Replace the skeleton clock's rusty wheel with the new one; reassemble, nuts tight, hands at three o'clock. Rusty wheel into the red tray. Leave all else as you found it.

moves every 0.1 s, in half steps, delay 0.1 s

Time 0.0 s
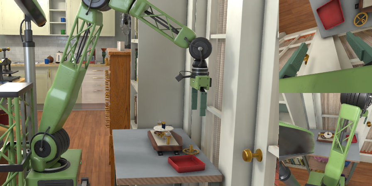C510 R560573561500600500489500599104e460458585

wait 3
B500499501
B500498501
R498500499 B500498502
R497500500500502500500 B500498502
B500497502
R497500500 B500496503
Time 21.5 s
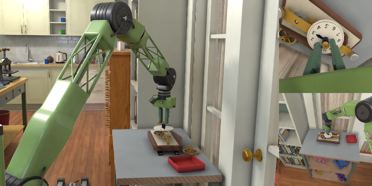C510 R533609640500600500424500564023e474483562

R500500500500578500500
R500500500500580500500
R500500500500580500500
R500498500500578500500
R500500500500578500500
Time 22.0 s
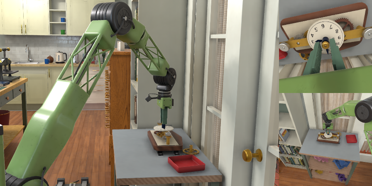C510 R533609640500600500489500599023e474483562

R500502500500580500500
R500500500500580500500
R500500500500578500500
R500500500501578498500
R500500500501580498500
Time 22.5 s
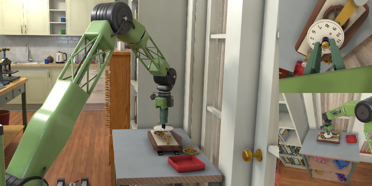C510 R533610640500600500560500580023e474483562

R500500500500580500500
R500500500500578500500
R500500500500578500500
R500498500500578500500
R500500500500580500500
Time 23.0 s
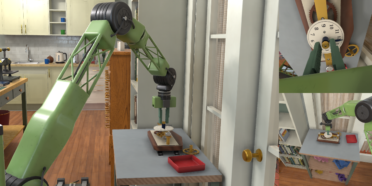C510 R533609640500600500599500516023e474483562

R500500500500580500500
R500500500500574500483
R500500500500524500500
R500500500500460500500
R500500500500428500500
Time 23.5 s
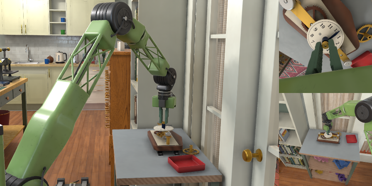C510 R533609640500600500595500470017e474483562

R500500500500422500500
R500500500500422500500
R500500500500422500500
R500500500500420500500
R500500500500420500500
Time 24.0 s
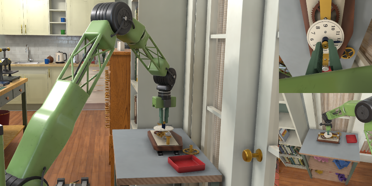C510 R533609640500600500590500543015e474483562

R500500500500422500500
R500500500500422500500
R500500500500422500500
R500500500500422500500
R500500500500422500500
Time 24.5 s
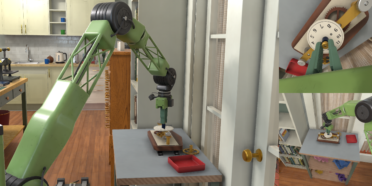C510 R533609640500600500536500593015e474483562

R500500500500422500500
R500500500500422500500
R500500500500422500500
R500500500500420500500
R500500500500420500500
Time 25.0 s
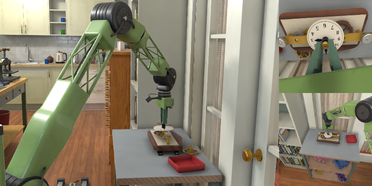C510 R533609640500600500462500593015e474483562

R500500500500422500500
R500500500500422500500
R500500500500422500500
R500500500500422500500
R500500500500422500500
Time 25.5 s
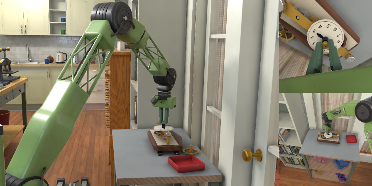C510 R533609640500600500409500541015e474483562

R500500500500422500500
R500500500500422500500
R500500500500422500500
R500500500500420500500
R500500500500420500500
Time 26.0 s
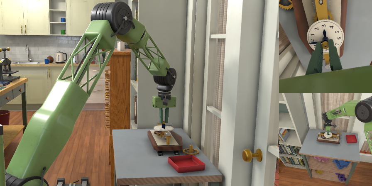C510 R533609640500600500405500468015e474483562

R500500500500422500500
R500500500500422500500
R500500500500422500500
R500500500500422500500
R500500500500422500500
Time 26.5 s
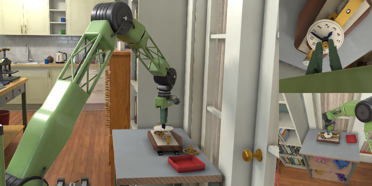C510 R533609640500600500453500412015e474483562

R500500500500422500500
R500500500500422500500
R500500500501420498500
R500500500501420498500
R500500500500422500500
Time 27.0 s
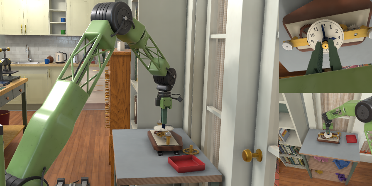C510 R533609640500600500527500404015e474483562

R500500500500424500500
R500500500500448500500
hold
hold
R500500500500516500510
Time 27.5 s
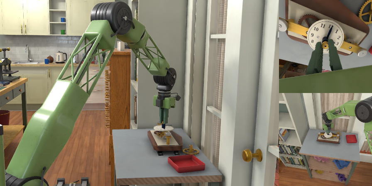C510 R533609640500600500567500425015e474483562

R500500500500534500507
R500500500500554500500
R500500500500570500500
R500500500500578500500
R500500500500580500500
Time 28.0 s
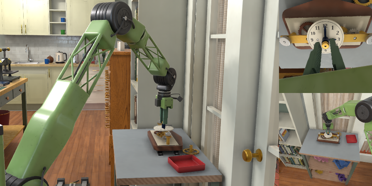C510 R533609640500600500526500403023e474483562

R500500500500580500500
R500500500500578500500
R500500500500578500500
R500500500500580500500
R500500500500580500500
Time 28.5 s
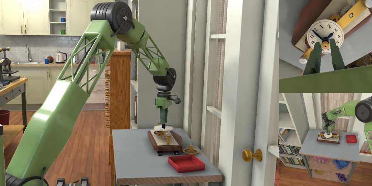C510 R533609640500600500452500412023e474483562

R500500500500578500500
R500500500500578500500
R500500500500580500500
R500500500500580500500
R500500500500578500500
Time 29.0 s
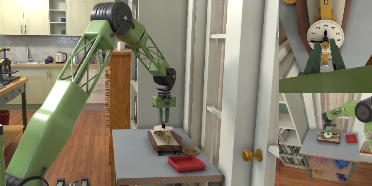C510 R533609640500600500405500470023e474483562

R500500500500578500500
R500500500500578500500
R500500500500578500500
R500500500502580501500
R500500500502580501500
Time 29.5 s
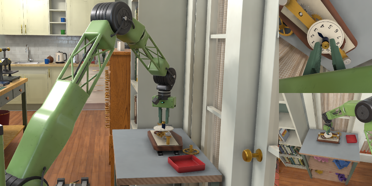C510 R533609640500600500410500544023e474483562

R500500500500578500500
R500500500500578500500
R500500500500580500500
R500500500500580500500
R500500500500578500500
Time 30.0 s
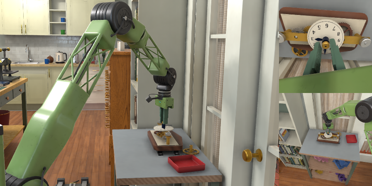C510 R533609640500600500466500594023e474483562

R500500500500578500500
R500500500500580500500
R500500500500580500500
R500500500500578500500
R500500500500578500500
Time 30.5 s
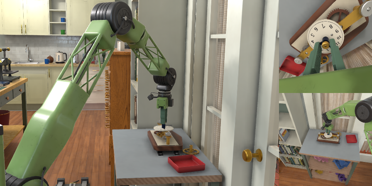C510 R533609640500600500540500592023e474483562

R500500500500580500500
R500500500500580500500
R500500500500578500500
R500500500500578500500
R500500500500578500500
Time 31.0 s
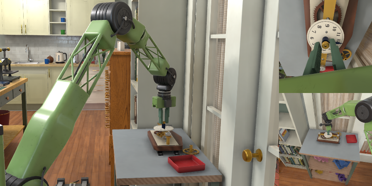C510 R533609640500600500592500539023e474483562

R500500500500580500500
R500500500500580500500
R500500500500578500500
R500500500500558500483
R500500500500498500500
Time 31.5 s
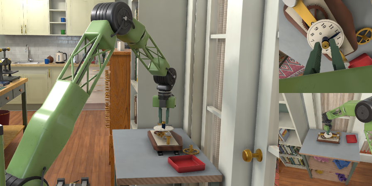C510 R533609640500600500594500467022e474483562

R500500500500444500500
R500500500500424500500
R500500500500422500500
R500500500500422500500
R500500500500420500500
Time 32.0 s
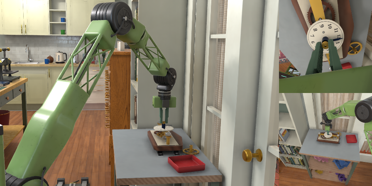C510 R533609640500600500598500520015e474483562

R500500500500420500500
R500500500500422500500
R500500500500422500500
R500500500500422500500
R500500500500422500500
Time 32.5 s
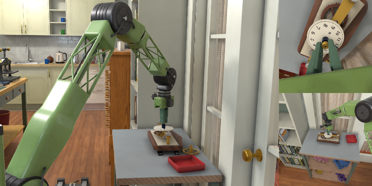C510 R533609640500600500557500582015e474483562

R500500500500422500500
R500500500500422500500
R500500500500422500500
R500500500500422500500
R500500500500420500500
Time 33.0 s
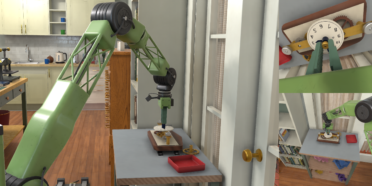C510 R533609640500600500486500599015e474483562

R500500500500420500500
R500500500500422500500
R500500500500422500500
R500500500500422500500
R500500500500422500500
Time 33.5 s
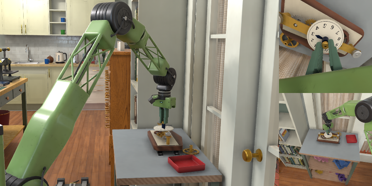C510 R533609640500600500421500562015e474483562

R500500500500422500500
R500500500500422500500
R500500500500422500500
R500500500500420500500
R500500500500420500500
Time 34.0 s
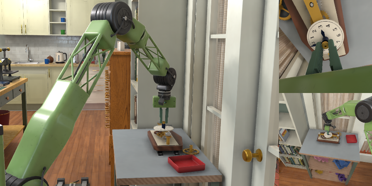C510 R533609640500600500400500491015e474483562

R500500500500422500500
R500500500500422500500
R500500500500422500500
R500500500500422500500
R500500500500422500500
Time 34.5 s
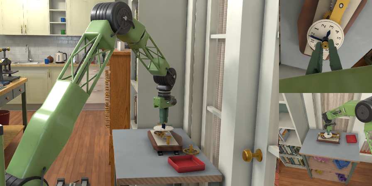C510 R533609640500600500434500425015e474483562

R500498500500422500500
R500496500500422500500
R500496500500422500500
R500494500500420500500
R500494500500420500500
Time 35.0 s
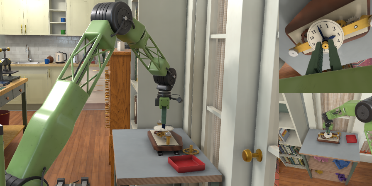C510 R533609640500600500503500400015e474483562

R500492500500422500500
R500490500500422500500
R500490500500432500500
R500490500500462500500
hold
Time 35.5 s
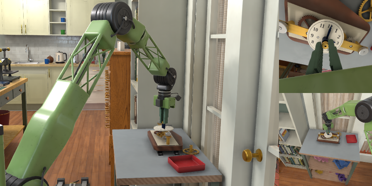C510 R533609640500600500565500424015e474483562

hold
R500494500500516500510
R500498500500534500507
R500502500500554500500
R500506500500570500500
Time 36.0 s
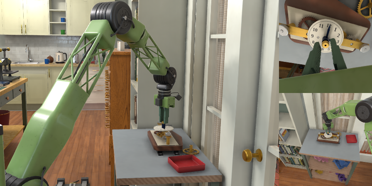C510 R533609640500600500552500415022e474483562

R500502500500578500500
R500500500500580500500
R500502500500580500500
R500500500500578500500
R500500500500578500500
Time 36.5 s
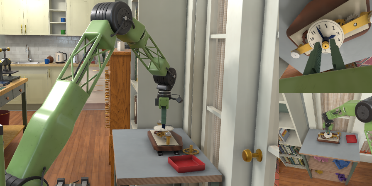C510 R533609640500600500480500402023e474483562

R500500500500580500500
R500500500500580500500
R500500500500578500500
R500500500500578500500
R500500500500580500500
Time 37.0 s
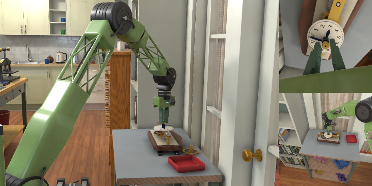C510 R533609640500600500418500442023e474483562

R500500500500580500500
R500500500500578500500
R500500500500578500500
R500500500500578500500
R500500500500580500500
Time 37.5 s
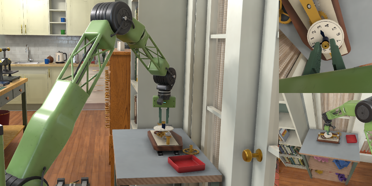C510 R533609640500600500401500515023e474483562

R500500500500580500500
R500500500502578501500
R500500500502578501500
R500500500500580500500
R500500500500580500500
